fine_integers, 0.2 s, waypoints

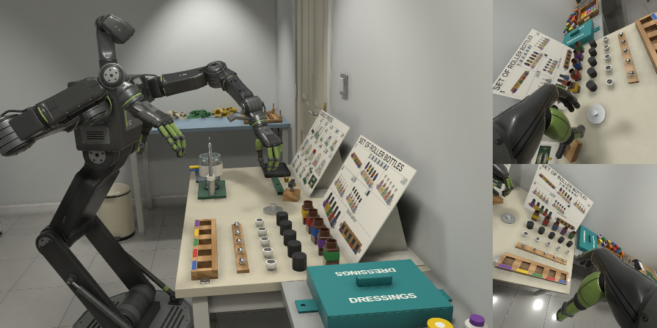R 365 -426 312, -1 0 -100, 100 0 -1, 96, tips 15 -12 123, 21 106 124, 4 106 125, -13 107 122, -28 104 102. L 588 -29 160, -2 0 -100, -71 71 1, 34, tips 14 -22 124, 23 -71 125, 6 -72 125, -10 -40 66, -22 -39 59. Base. Camera 806 -1506 597, -18 94 -28, 98 18 -3
36472,-42635,31200,-22170,-22151,46,9600,1498,-1205,12306,2110,10566,12424,396,10633,12532,-1253,10669,12162,-2814,10436,10222,58763,-2926,15999,11958,-28894,-92,3419,1443,-2218,12420,2332,-7100,12516,597,-7174,12530,-984,-4017,6585,-2157,-3949,5942,0,0,0

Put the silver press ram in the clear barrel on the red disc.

36459,-42683,31179,-22173,-22157,54,9600,1492,-1200,12307,2112,10562,12425,393,10631,12533,-1256,10666,12164,-2816,10434,10224,61770,-4710,11987,15159,-27463,60,3432,1453,-2201,12422,2330,-7103,12514,596,-7178,12526,-988,-4009,6581,-2136,-3952,5951,6,3,3
